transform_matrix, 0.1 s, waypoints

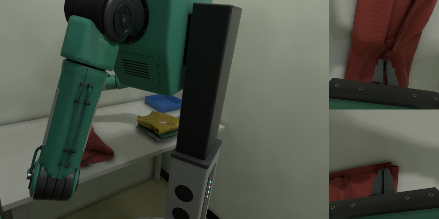R 595 -185 28, -10 -38 -92, -37 -84 39, 2. L 386 16 33, 0 -42 -91, -38 -84 39, 5. Base. Camera -286 667 603, 38 -84 -38, -89 -44 9
right matrix: 0.925 -0.367 -0.095 0.595 -0.374 -0.844 -0.384 -0.185 0.060 0.391 -0.918 0.028; gripper: 0.002
left matrix: 0.925 -0.379 -0.004 0.386 -0.346 -0.840 -0.418 0.016 0.155 0.388 -0.909 0.033; gripper: 0.005
base: 0.000 0.000 0.000

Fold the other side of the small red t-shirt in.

right matrix: 0.926 -0.367 -0.095 0.595 -0.374 -0.844 -0.386 -0.184 0.061 0.392 -0.918 0.027; gripper: 0.017
left matrix: 0.925 -0.379 -0.005 0.387 -0.346 -0.840 -0.418 0.015 0.154 0.388 -0.909 0.033; gripper: 0.017
